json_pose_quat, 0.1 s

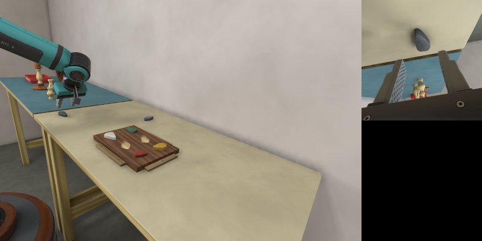R 436 56 66, 0 64 -77, -100 -1 0, 46. Camera 105 -822 327, 76 56 -34, 62 -78 9
{"arm": {"position": [0.436, 0.056, 0.066], "rotation": [0.241, -0.666, 0.663, 0.242], "gripper": 0.046}}

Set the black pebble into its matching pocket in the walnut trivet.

{"arm": {"position": [0.436, 0.082, 0.058], "rotation": [0.237, -0.686, 0.641, 0.251]}}
